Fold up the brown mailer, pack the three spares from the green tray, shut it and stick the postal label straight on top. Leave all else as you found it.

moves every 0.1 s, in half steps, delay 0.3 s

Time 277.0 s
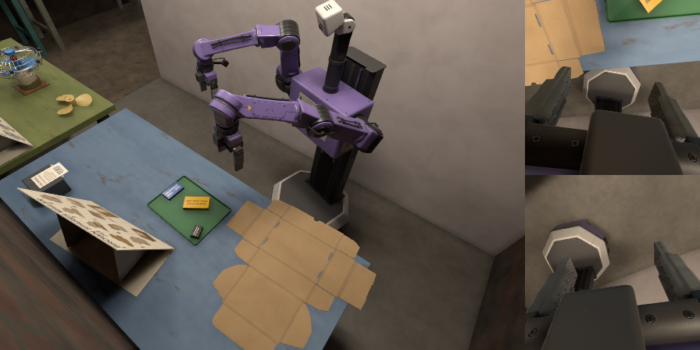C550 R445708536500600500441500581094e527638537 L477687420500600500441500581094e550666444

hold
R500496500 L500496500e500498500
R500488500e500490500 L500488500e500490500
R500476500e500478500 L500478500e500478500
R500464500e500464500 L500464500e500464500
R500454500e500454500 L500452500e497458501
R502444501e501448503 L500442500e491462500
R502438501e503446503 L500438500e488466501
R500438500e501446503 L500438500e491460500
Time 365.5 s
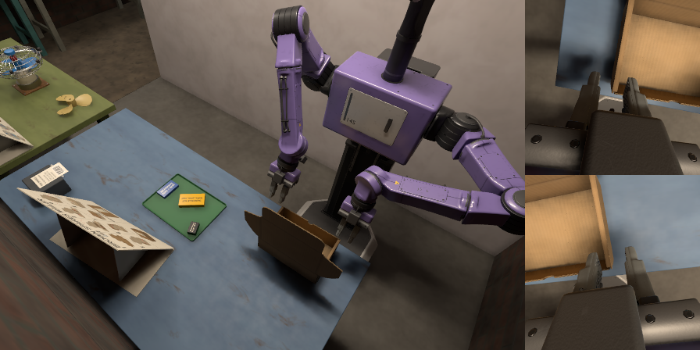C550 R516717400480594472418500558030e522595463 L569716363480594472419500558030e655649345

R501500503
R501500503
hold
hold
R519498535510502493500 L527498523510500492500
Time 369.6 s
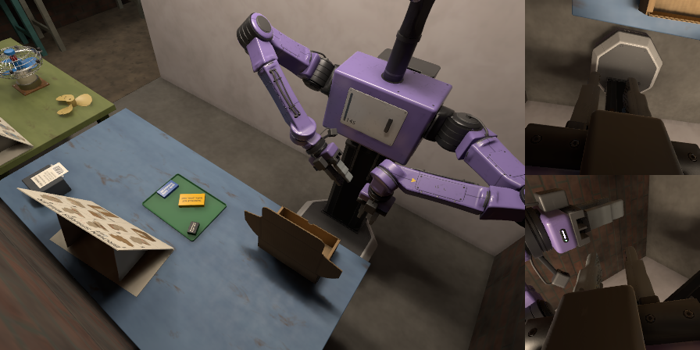C550 R574691404572557461451582530030e495612483 L590714380500600500422500562030e666647347

R458550578536478532500e482528511
R440556565534486542500e484526510
R427556550529492548500e487524509
R415554536524500553500e488522508
R409550522516506556500e490520508
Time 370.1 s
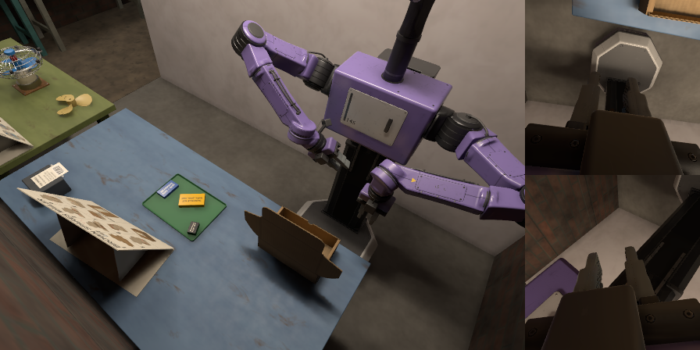C550 R572699424570571496435566538030e490619486 L590714380500600500422500562030e666647347

R404542507510512555500e492516507
R406536499505514553500e492518507
R409526492502516549500e493514506
R416518486497518545500e496512505
R426512484494518541500e497510503
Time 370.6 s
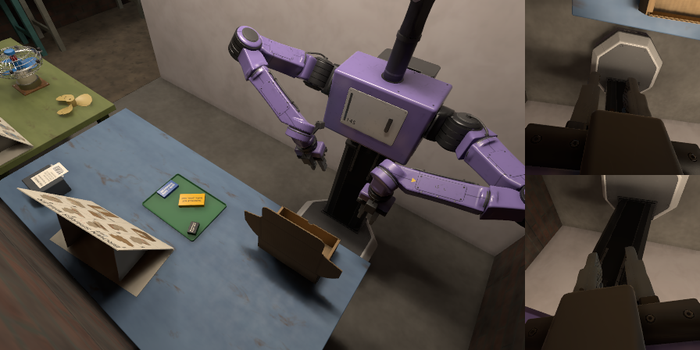C550 R553710430537592507418530548030e488624488 L590714380500600500422500562030e666647347

R437508484493516534500e497508503
R449504486494514528500e497508503
R463502490495510520500e497506501
R476500494496506514500
hold
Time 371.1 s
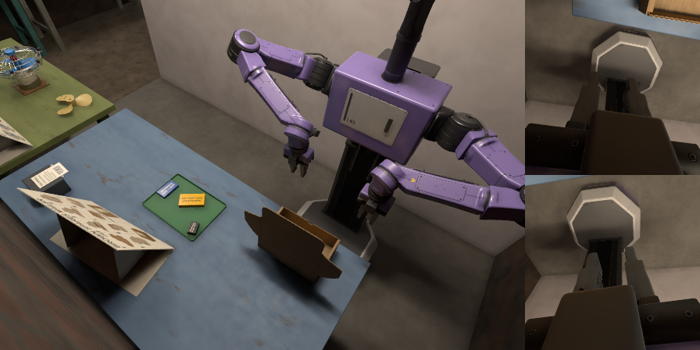C550 R535714428508600502419505559030e487626489 L590714380500600500422500562030e666646347

hold
R500500500
hold
hold
hold
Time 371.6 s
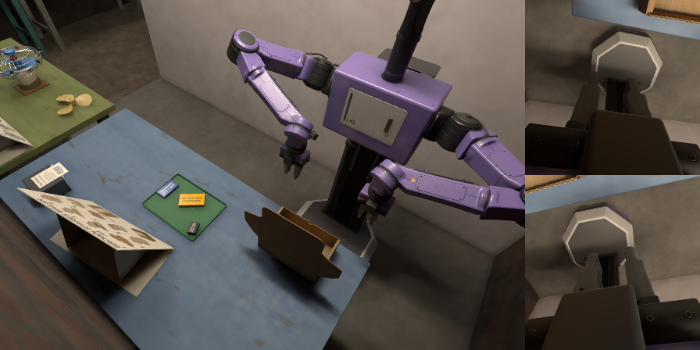C550 R531714426500600500422500562030e487627490 L590714380500600500422500562030e666647347

hold
B502500494
B507500481
B513500465
R496502500 B518499450
L494502499 B522499439
B525498431
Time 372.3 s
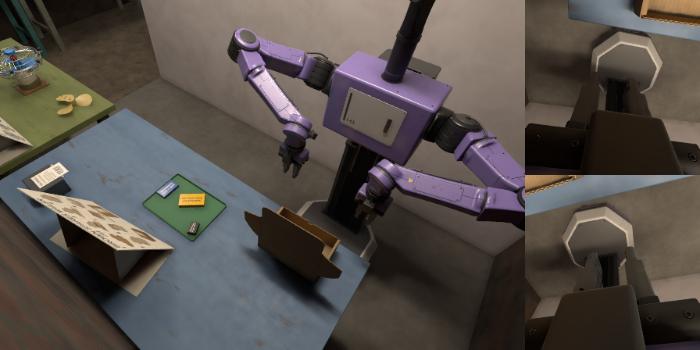C550 R528714429499600500425500566030e486627494 L584714379500600500425500566030e658647342

R499500502500502500500 B527498427
R499500502 L499500502 B527498426
B526498430
B524498436
B521499446
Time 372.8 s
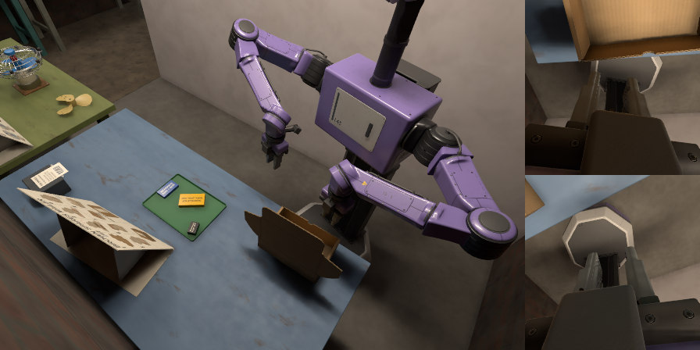C550 R511714442500600500444500583030e487627515 L553714380500600500443500582030e616647326

B515499460
R503498499 B509500474
L505498498 B504500490
R505498498500498500500 B501500507
B500500523
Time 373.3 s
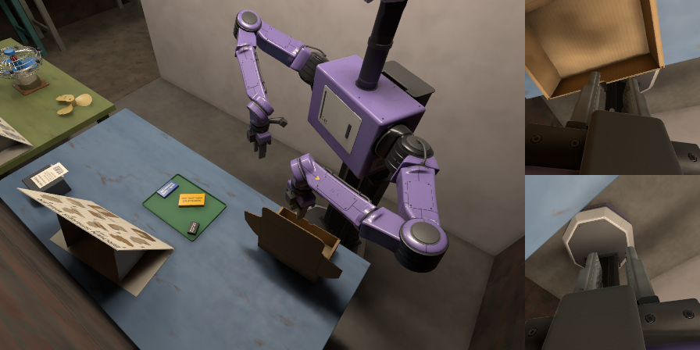C550 R501714454500600500459500591030e490627530 L531714385501600500459500591030e584647321

R502500496 L503500499 B500500538
L502500496 B500500551
B500500562
R501498498 B500500570
B500500575
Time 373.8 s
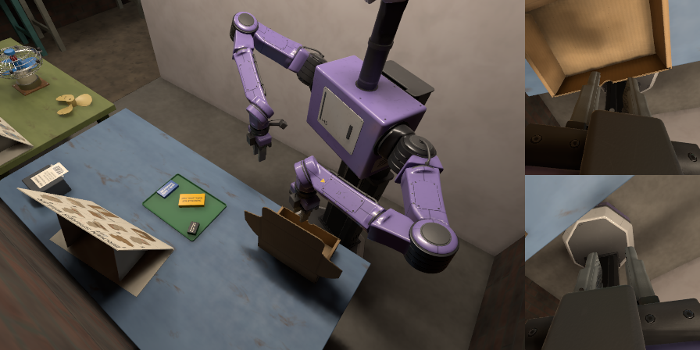C550 R501714445500600500450500587030e483627520 L538714380500600500450500587030e597646321

R501500498 L502500501 B500500576
B500500574
R500500500 B500500569
B500500561
B500500549
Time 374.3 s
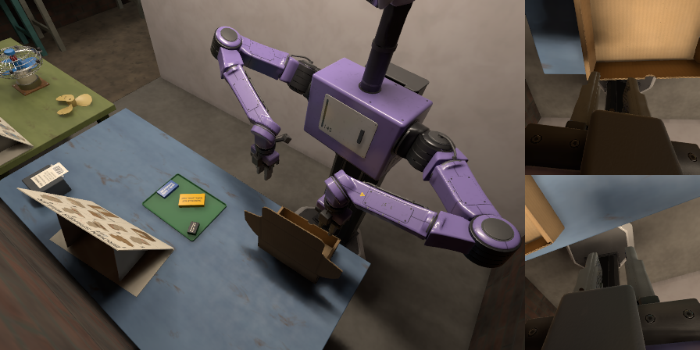C550 R507714420500600500429500571030e470626488 L560714368500600500429500571030e632647326

R499500502 B500500536
B500500521
L497500501
R498500504
L497500501
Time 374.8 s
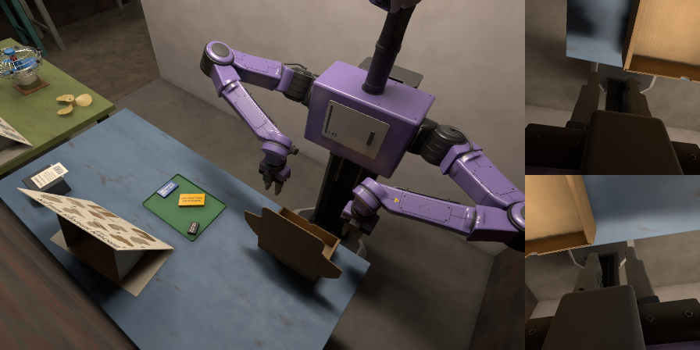C550 R514714407500600500419500558030e466626468 L575714363500600500419500558030e652647334

R499500502
hold
hold
R454506499500506500524 L529500469
R410512499500512500538 L559500439
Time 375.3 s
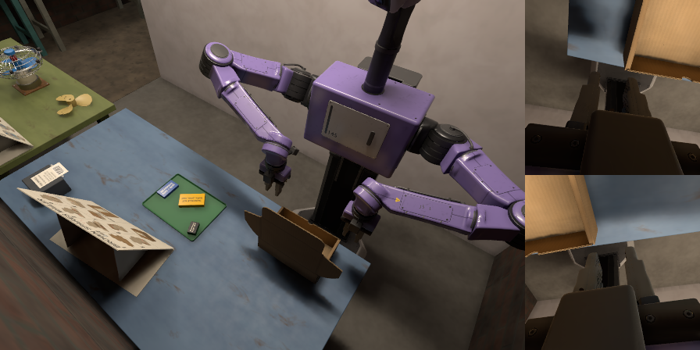C550 R514714407500600500419500558030e466626468 L574714363500600500419500558030e652646334

R379516496500522500500e484538570 L582500416
R380516494500530500503 L585498414
R390516492499538502500 L589500415
R402516488499542502500 L592500419
R414514487499544502500 L598500428
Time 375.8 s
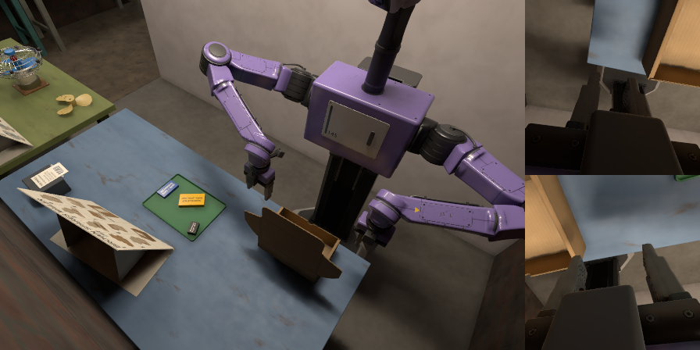C550 R496716407501600500426500567071e464632479 L586714351500600500419500558030e669649341

R421512486502546501500 L606500441
R424510483500546500500e498506495 L614500457
R426510479499544502500e498506490 L618500472
R427510478499544502500e499506484 L620500482e569520608
R426512475499544502500e499502473 L621500489
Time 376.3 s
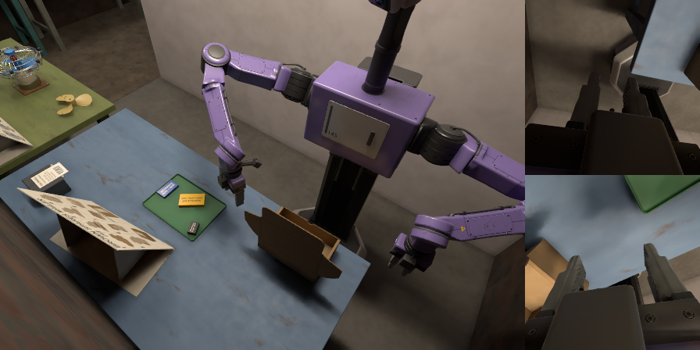C550 R476720404501600500453500588071e463634481 L609714335500600500419500558030e690653358

R424514470500544500500e499502469 L623500490
R423516467500544500500e499504462 L616500491
R421522466499544502500e500508456 L579500494
R418524463499544502500e501512450 L538500498
R413528460499544502500e502516442
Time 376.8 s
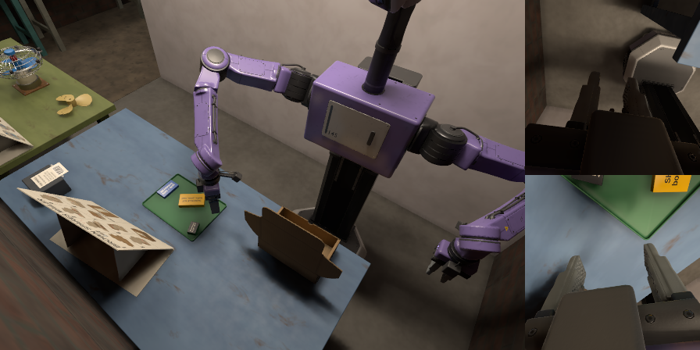C550 R458723398501600500486500599071e463635475 L636714332500600500419500558030e703658382

R416530462499542502500e502524442
R443522472499528502500e503518460
Re502508481 L500500500
hold
hold
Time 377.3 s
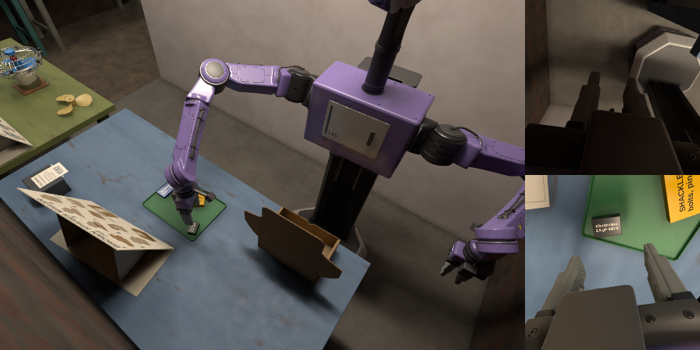C550 R440729390500600501519499598071e463639463 L641714331500600500419500558030e704658386

hold
hold
hold
R498500499
R498500499
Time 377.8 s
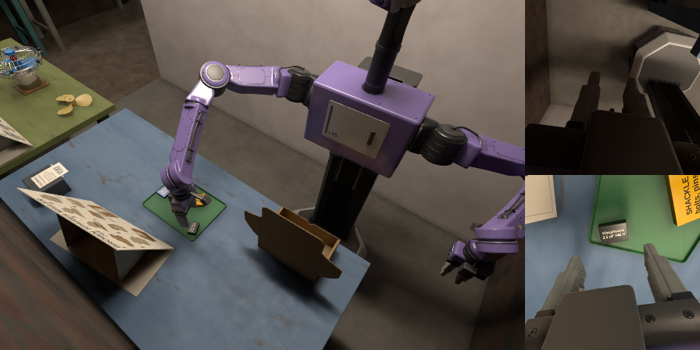C550 R440729390500600500520500598071e463639463 L641714331500600500419500558030e704658386

hold
hold
R503536503
R506574507
R505602509500502500500
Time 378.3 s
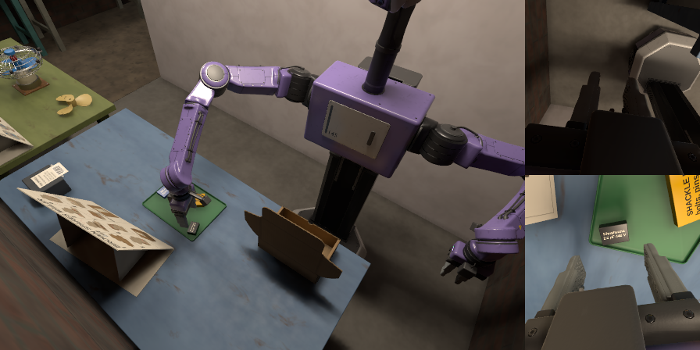C550 R439729390500600500520500598071e463639462 L641714331500600500419500558030e704658386

R502600505e499552478
R501578503e500544485
R501552503e500530489
R500526500
hold
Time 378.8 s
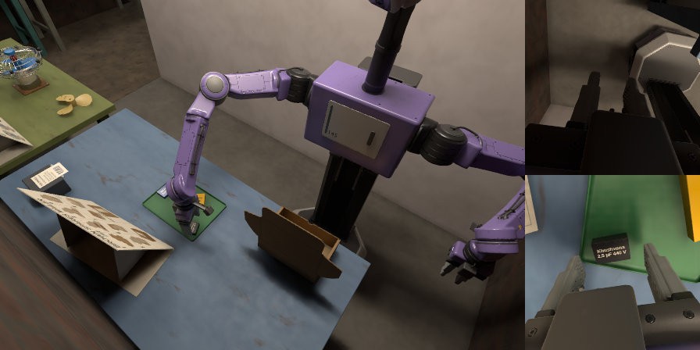C550 R440748391500600501521499598071e463648458 L641714331500600500419500558030e704658386

R500502500
hold
hold
R500500500500500500460
R500500500500500500460
R500500500500500500460
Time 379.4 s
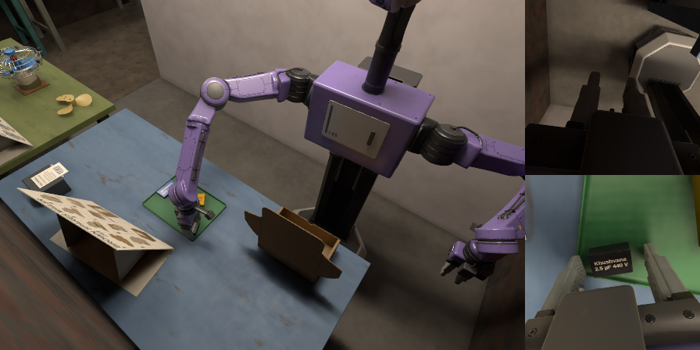C550 R440751391500600500521500598071e464649457 L641714331500600500419500558030e704658386

R500500500500500500490
R500500500500500500490
R500500500500500500490
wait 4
R500456500
R502412501
R507378503500498500500e496440542
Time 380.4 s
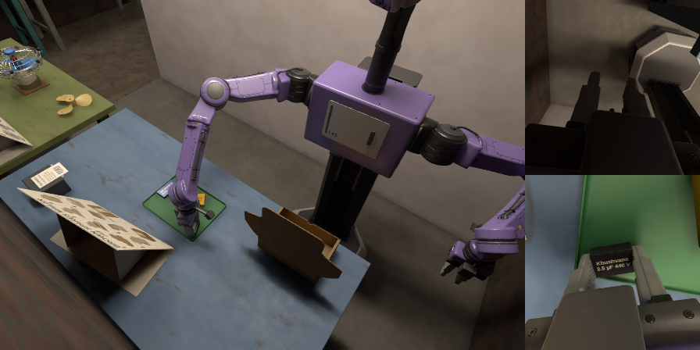C550 R440751391500600500521500598046e464649457 L641714331500600500419500558030e704658386

R519380511501494498500e497446549
R547406523501484498500e498456558
R573436538501472498500e498466563
R593470547503464499500
R599488547503460499500
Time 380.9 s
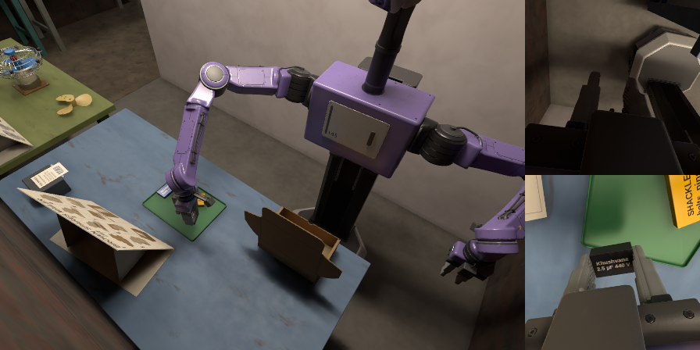C550 R444729393500600499517501599046e463638466 L641714331500600500419500558030e704658386

R599498543503458499500
R597500538501456498500e500502535
R594500530501456498500e500504524
R593500522500456500500e500500515
R595500514500456500500e501494498
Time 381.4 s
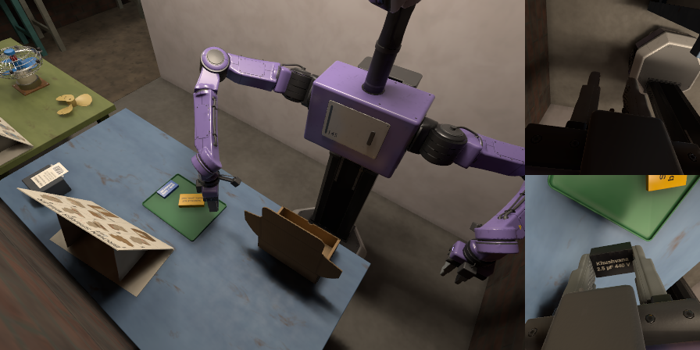C550 R465725402499600500486500599046e463635478 L641714331500600500419500558030e704658386

R595500508501458498500e501492483
R596500502501458498500e502494466
R595500495501458498500
R594500486500456500500
R597500480500456500500
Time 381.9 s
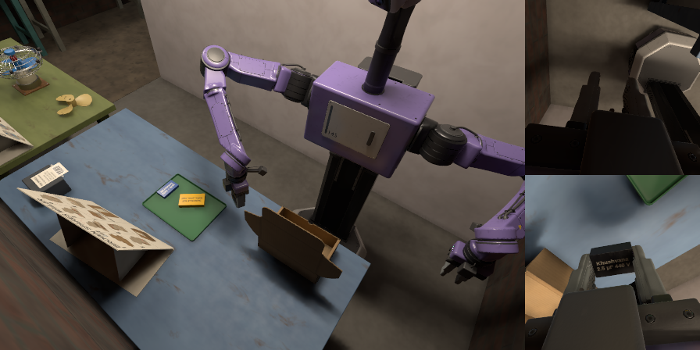C550 R487725405500600500454500589046e463634477 L641714331500600500419500558030e704658386

R601500471500458500500e515488419
R606500465499460497500e524492408
R609506459499466497500e530500400
R611510454499472497500e544500388
R611516449500484500500e552506385
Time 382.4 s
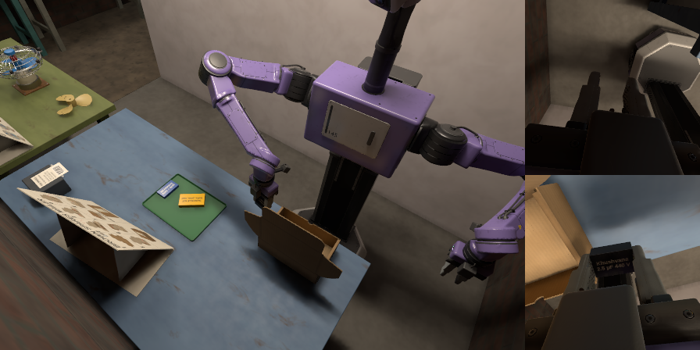C550 R509725400499600500427499568046e466631459 L641714331500600500419500558030e704658386

R606520451500492500500e557510394
R573516465
R534508483
hold
hold
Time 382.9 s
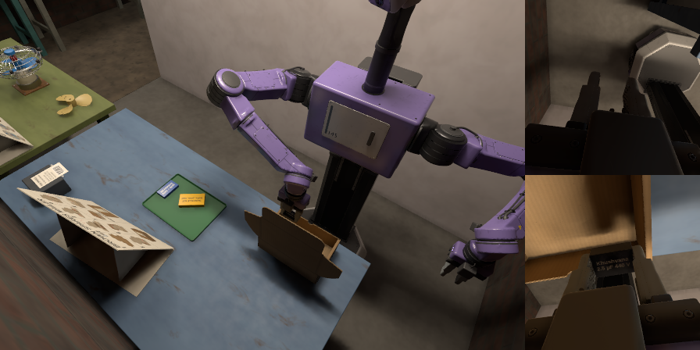C550 R533729389499600501418498557046e477631435 L641714331500600500419500558030e704659386

hold
R498538499
R498576499e501548478
R499604502
R497602501
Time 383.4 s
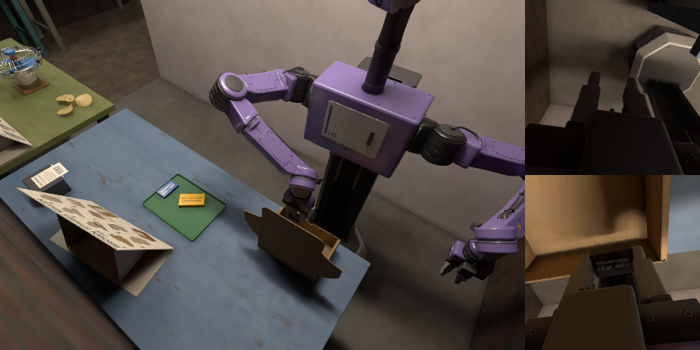C550 R533730389500600500418499558046e478632434 L641714331500600500419500558030e704658386

R497578501
R500550500
R502524501498500499500
R500512500498500499513
Re497508503
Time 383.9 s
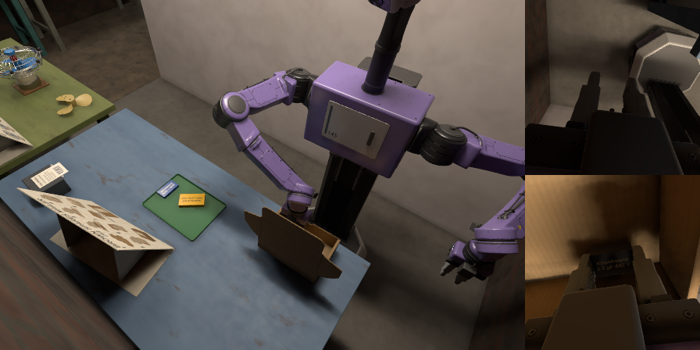C550 R533750389500600501418499558046e480644428 L641714331500600500419500558030e704658386

hold
hold
hold
hold
hold
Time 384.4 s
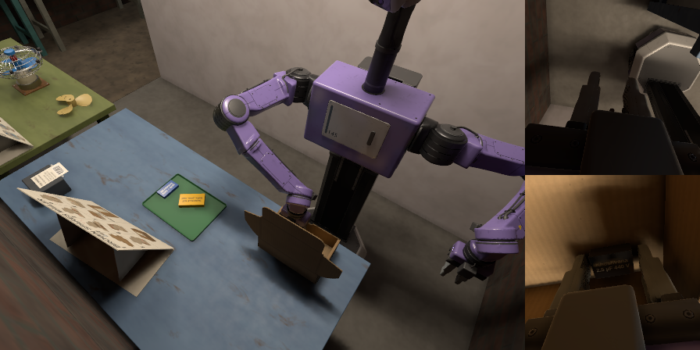C550 R533752389500600500418500558059e479646428 L641714331500600500419500558030e704658386

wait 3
R502452501
R499406502500500500503e488442527
R486376507e478422549
R468382516500500500506e469430567
R438410531e458448588
R410442543e449470607
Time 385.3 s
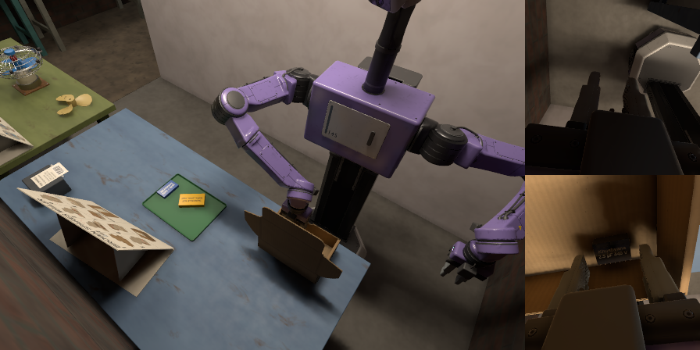C550 R533739389500600500418500558062e477637433 L641714331500600500419500558030e704658386

R388472553e449492617
R380486555e451506627
R379494555e460520627
R379498553e470528625
R377500549502498501500e482532617
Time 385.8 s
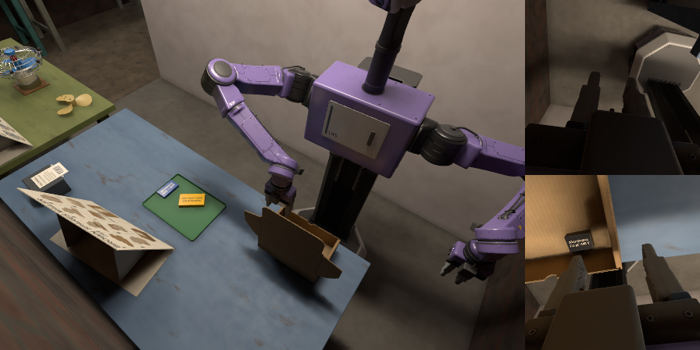C550 R513725398500600499418501558068e467631457 L641714331500600500419500558030e704658386

R375502549e492536610
R374500546502498501500e499536603
R374500546502498501500e505536590
R373500543501496503500e509532577
R373502543e510532564
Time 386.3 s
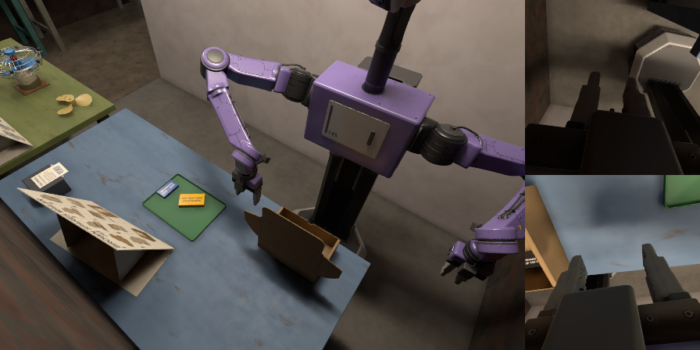C550 R486725410501600499418501557068e463638485 L641714331500600500419500558030e704658386

R371502542e511530553
R371500542502498501500
R371500542
R374500541502498501500
R374502541501498503500
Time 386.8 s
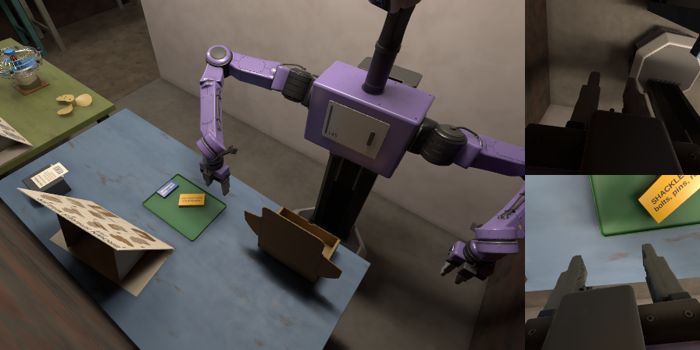C550 R457725420500600500417501555068e465645500 L641714331500600500419500558030e704659386

R374502541
R371506542501498503500
R371510542
R374516541499498502500
R381520538499498502500e487506457
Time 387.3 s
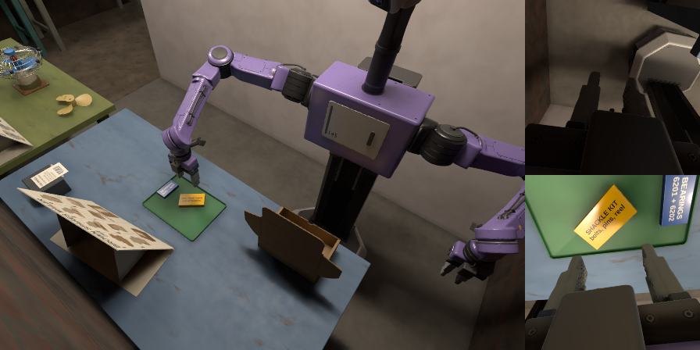C550 R429725429500600500416500554068e465646501 L641714331500600500419500558030e704659386

R418516526
hold
hold
R497498501
hold
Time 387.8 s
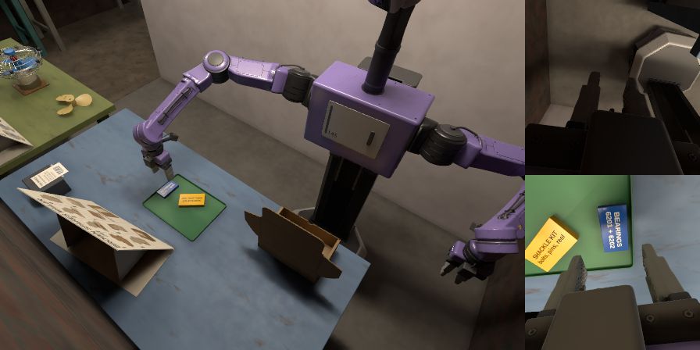C550 R407729436501600500415501553068e463646493 L640714331500600500419500558030e704658386

hold
hold
hold
R500536500500506500500
R500572500500512500500
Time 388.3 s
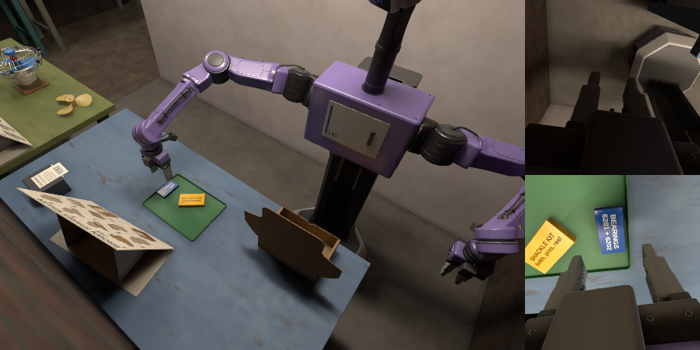C550 R407729437500600500415500553068e463646493 L641714331500600500419500558030e704658386

R499602502500514500500
R497600501500510500500
R499580502
R500554500
R500526500
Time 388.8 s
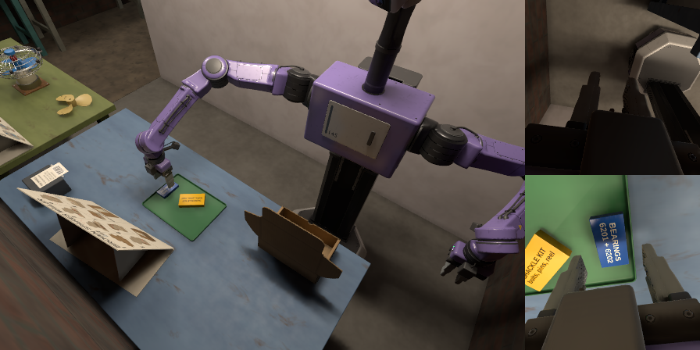C550 R407744437500600500419500559068e462650487 L641714331500600500419500558030e704658386

R500510500
R500502500
hold
hold
R500500500500500500460
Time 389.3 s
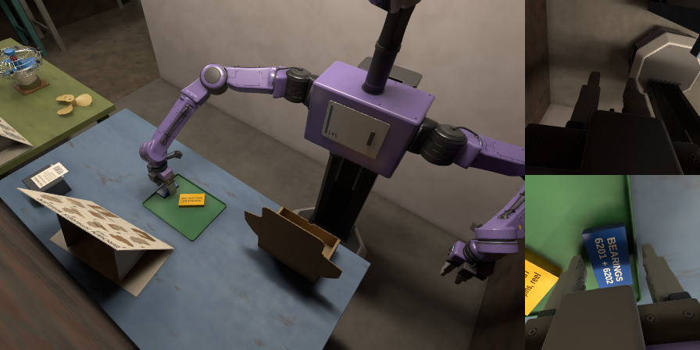C550 R407751437500600500419500559068e461652483 L641714331500600500419500558030e704658386

R500500500500500500460
R500500500500500500460
R500500500500500500490
R500500500500500500490
R500500500500500500490
hold
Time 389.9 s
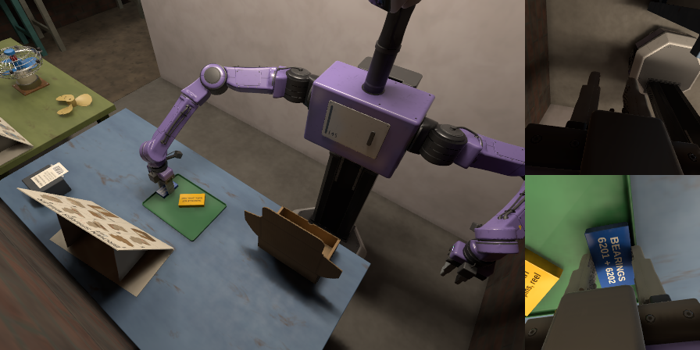C550 R407751437500600500419500559044e461652483 L641714331500600500419500558030e704658386

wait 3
R500454500
R503408499e506470545
R511372496e510464560
R529374494
R561406482
R593444470
R616476463
